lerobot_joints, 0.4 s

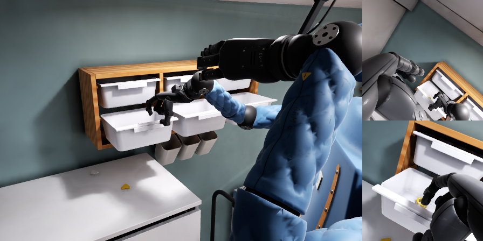R joints 72 27 -47 99 20 -103 79, 622 -205 1516, 40 10 -91, 75 -61 26, 28, tips 17 16 108, 27 77 109, 6 44 75, -13 40 67. L joints 80 35 -13 133 75 -93 118, 348 111 1762, 15 -95 -27, -99 -15 -2, 96, tips 17 13 122, 29 -106 124, 6 -107 125, -18 -107 121. Torso joints 721. Camera 318 675 1827, 22 -92 -32, -97 -24 0
{"right_j1.pos": 72.3, "right_j2.pos": 26.9, "right_j3.pos": -47.3, "right_j4.pos": 98.6, "right_j5.pos": 19.9, "right_j6.pos": -103.5, "right_j7.pos": 79.2, "right_grip.pos": 29, "right_thumb_x.pos": 17.0, "right_thumb_y.pos": 15.5, "right_thumb_z.pos": 107.7, "right_index_x.pos": 26.7, "right_index_y.pos": 76.8, "right_index_z.pos": 108.8, "right_middle_x.pos": 5.6, "right_middle_y.pos": 43.6, "right_middle_z.pos": 74.9, "right_ring_x.pos": -13.1, "right_ring_y.pos": 40.4, "right_ring_z.pos": 66.6, "left_j1.pos": 80.4, "left_j2.pos": 35.3, "left_j3.pos": -12.8, "left_j4.pos": 133.4, "left_j5.pos": 75.2, "left_j6.pos": -93.1, "left_j7.pos": 117.6, "left_grip.pos": 100, "left_thumb_x.pos": 16.8, "left_thumb_y.pos": 12.6, "left_thumb_z.pos": 122.0, "left_index_x.pos": 29.1, "left_index_y.pos": -105.9, "left_index_z.pos": 123.5, "left_middle_x.pos": 5.6, "left_middle_y.pos": -106.9, "left_middle_z.pos": 124.6, "left_ring_x.pos": -18.0, "left_ring_y.pos": -107.0, "left_ring_z.pos": 121.0, "t1.pos": 721.4}

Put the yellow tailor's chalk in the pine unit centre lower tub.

{"right_j1.pos": 60.4, "right_j2.pos": 30.2, "right_j3.pos": -55.8, "right_j4.pos": 109.9, "right_j5.pos": 7.7, "right_j6.pos": -94.2, "right_j7.pos": 82.4, "right_grip.pos": 30, "right_thumb_x.pos": 17.1, "right_thumb_y.pos": 15.0, "right_thumb_z.pos": 107.7, "right_index_x.pos": 26.6, "right_index_y.pos": 76.9, "right_index_z.pos": 108.9, "right_middle_x.pos": 5.6, "right_middle_y.pos": 43.7, "right_middle_z.pos": 74.3, "right_ring_x.pos": -13.2, "right_ring_y.pos": 40.4, "right_ring_z.pos": 66.7, "left_j1.pos": 80.4, "left_j2.pos": 35.3, "left_j3.pos": -12.9, "left_j4.pos": 133.4, "left_j5.pos": 75.1, "left_j6.pos": -93.0, "left_j7.pos": 117.6, "left_grip.pos": 100, "left_thumb_x.pos": 16.8, "left_thumb_y.pos": 12.6, "left_thumb_z.pos": 122.0, "left_index_x.pos": 29.1, "left_index_y.pos": -105.9, "left_index_z.pos": 123.5, "left_middle_x.pos": 5.6, "left_middle_y.pos": -106.9, "left_middle_z.pos": 124.6, "left_ring_x.pos": -18.0, "left_ring_y.pos": -107.0, "left_ring_z.pos": 121.0, "t1.pos": 721.5}
